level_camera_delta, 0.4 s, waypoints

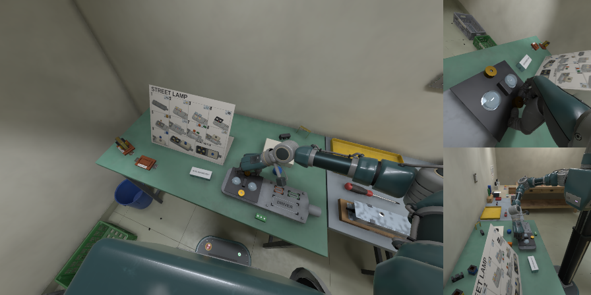R 112 616 283, -1 100 5, -99 -2 10, 15, tips 18 26 106, 18 68 108, 7 45 69, -10 42 62, -21 41 56. Base. Camera 1510, 0 82 57, 100 0 0

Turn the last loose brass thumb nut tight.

R500499500499500500492t486506500i512492499m500500499r500500500l500500500 B500500499
